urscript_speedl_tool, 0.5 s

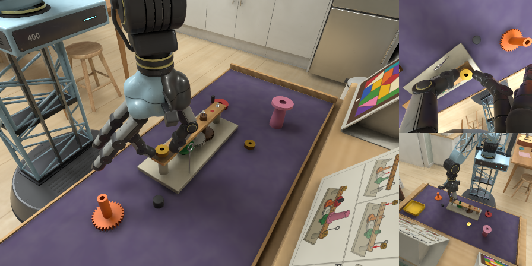R -62 374 387, 1 100 0, -95 1 -30, 27, tips 0 -25 176, 30 124 157, 0 24 179, -30 124 158. Camera 1277, 3 65 76, 100 -4 0

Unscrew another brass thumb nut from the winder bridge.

speedl(in_tool([-0.001, 0.000, 0.000, 0.00, 0.00, -1.83]), a=5)
rq_move(241)
set_thumb([0.000, 0.019, -0.008])
set_index([0.000, -0.024, 0.019])
set_middle([0.000, -0.033, -0.011])
set_ring([0.000, -0.025, 0.019])
